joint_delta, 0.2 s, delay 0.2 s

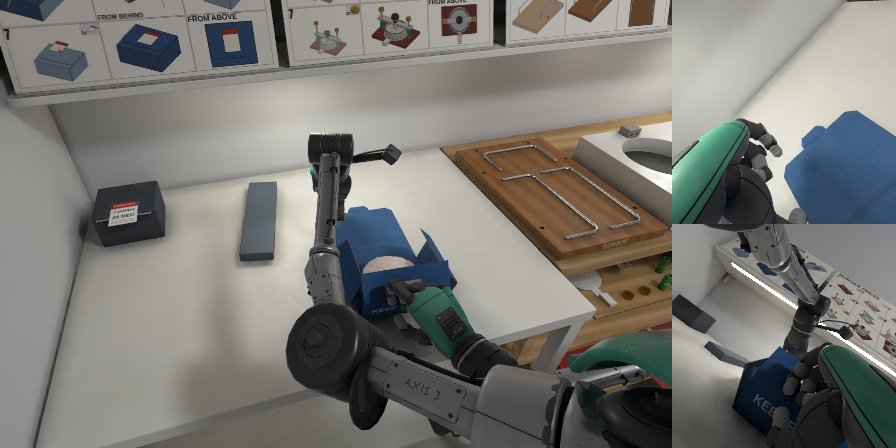R joints 56 -12 -93 89 -43 -73 83, 418 307 864, 72 35 -60, 53 28 80, 7, tips 18 31 106, 18 62 108, 6 44 74, -10 40 66, -21 39 60. L joints 69 46 -37 72 58 -71 5, 681 352 875, -2 -3 -100, -99 11 2, 41, tips 15 -9 117, 15 -86 120, 6 -44 74, -10 -40 66, -21 -39 60. Torso joints 177. Base. Camera -9 464 1406, 76 -11 -63, -14 -99 0

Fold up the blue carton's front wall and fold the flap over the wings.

R510526518550572535448501t500500500i500500500m500500500r500500500l500500499 L507511550499645453326529t499521507i501481504m501500500r500500500l500500500 B500500500
